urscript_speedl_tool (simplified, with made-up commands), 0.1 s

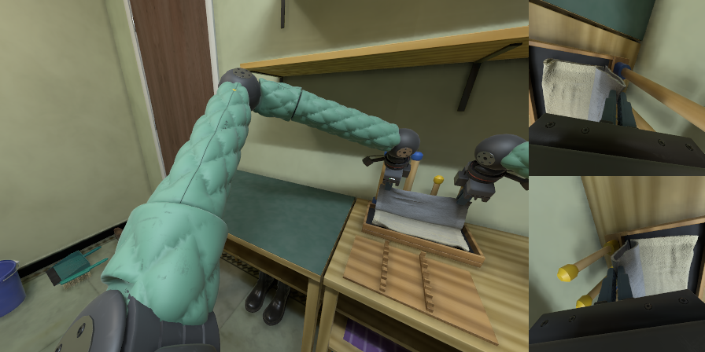R 638 306 553, 26 87 42, -46 49 -74, 5. L 465 306 663, 26 87 42, 46 -49 74, 5. Base. Camera 452, 0 37 93, 100 1 0

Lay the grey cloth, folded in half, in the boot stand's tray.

right: speedl(in_tool([0.002, 0.139, 0.000, -0.05, 0.03, -0.01]), a=5)
right: rq_move(239)
left: speedl(in_tool([0.001, -0.140, -0.008, 0.04, -0.03, 0.00]), a=5)
left: rq_move(239)
set_base([0.000, 0.000, 0.00])
